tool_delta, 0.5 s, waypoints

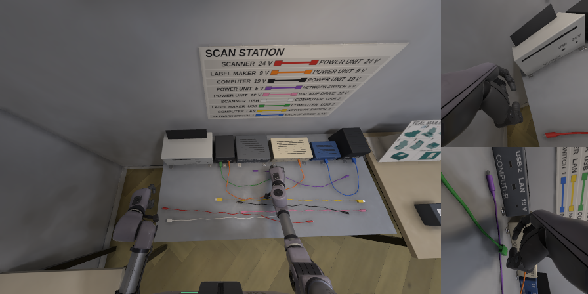R 358 898 228, 60 73 33, -33 -14 93, 8, tips 16 30 109, 22 62 110, 5 43 74, -11 40 66, -27 37 60. L -334 767 73, -2 99 10, 20 10 -98, 13, tips 16 -27 108, 23 -66 109, 5 -43 74, -11 -40 66, -27 -38 59. Base. Head 0 66. Camera 934, 0 91 41, 100 0 0

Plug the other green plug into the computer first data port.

R529496515500500500495t500502499i500496498m500500499r500500499l500500500 L500500500500500500499t499500500i500500500m500500499r500500500l500500500
